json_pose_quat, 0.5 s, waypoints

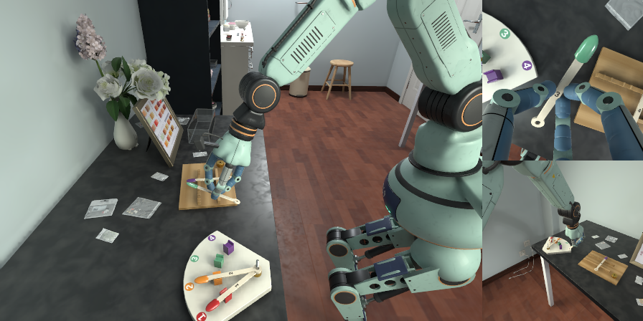R 512 253 842, 34 21 -92, 21 -97 -15, 9, tips 0 -17 148, 9 5 147, -8 5 146. Base. Camera 348 760 1256, 17 -83 -53, -98 -21 1
{"arm": {"position": [0.512, 0.253, 0.842], "rotation": [0.094, -0.975, -0.089, -0.182], "gripper": 0.009, "thumb": [0.000, -0.017, 0.148], "index": [0.009, 0.005, 0.147], "middle": [-0.008, 0.005, 0.146]}, "base": [0.000, 0.000, 0.000]}

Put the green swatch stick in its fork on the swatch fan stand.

{"arm": {"position": [0.452, 0.367, 0.831], "rotation": [0.096, -0.992, 0.003, -0.085], "gripper": 0.000, "thumb": [0.000, -0.013, 0.146], "index": [0.009, 0.003, 0.147], "middle": [-0.008, 0.003, 0.146]}}
